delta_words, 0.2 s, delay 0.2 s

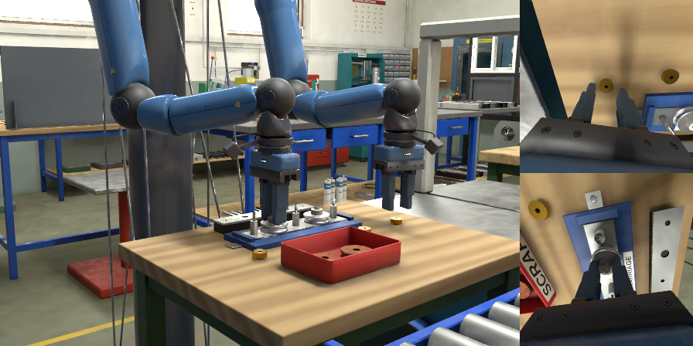R 28 265 1055, 0 100 0, -61 -1 80, 23. L 289 265 1162, 0 100 0, -91 0 -41, 36. Base. Camera 1191, 0 17 99, 100 0 0

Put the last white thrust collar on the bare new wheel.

R right 0 tipaway 0 open 10 L right 0 B500500500
